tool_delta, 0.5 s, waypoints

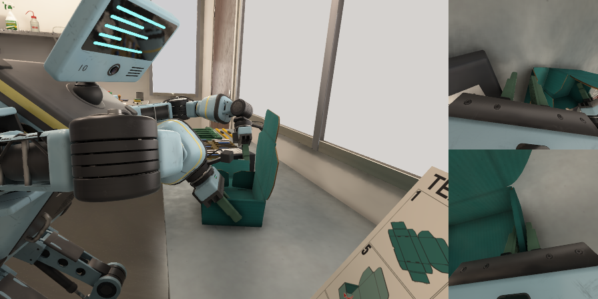R 45 319 598, 67 74 -3, -3 0 -100, 14. L 98 291 953, 12 88 -46, -3 -46 -89, 26. Base. Camera 351, 1 25 97, 100 -5 0

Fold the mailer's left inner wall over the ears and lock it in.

R498500504500502500500 L465562510487511497534 B500500500
